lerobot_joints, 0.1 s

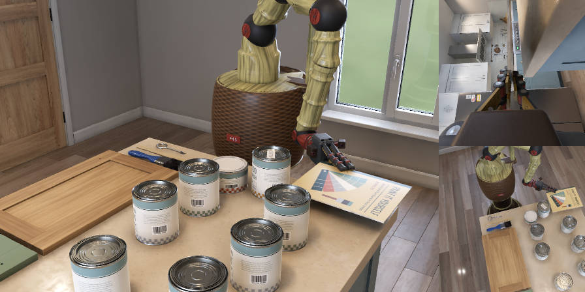R joints -63 42 54 99 13 -105 94, 346 484 48, 64 77 -1, -1 0 -100, 3. Torso joints 332. Camera 1634 920 677, -76 -52 -39, -56 83 0
{"j1.pos": -63.1, "j2.pos": 42.0, "j3.pos": 54.5, "j4.pos": 98.7, "j5.pos": 13.5, "j6.pos": -104.5, "j7.pos": 94.0, "grip.pos": 2, "t1.pos": 331.7}

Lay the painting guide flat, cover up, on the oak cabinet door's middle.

{"j1.pos": -62.9, "j2.pos": 34.6, "j3.pos": 53.5, "j4.pos": 104.3, "j5.pos": 13.2, "j6.pos": -102.5, "j7.pos": 93.2, "grip.pos": 0, "t1.pos": 331.8}
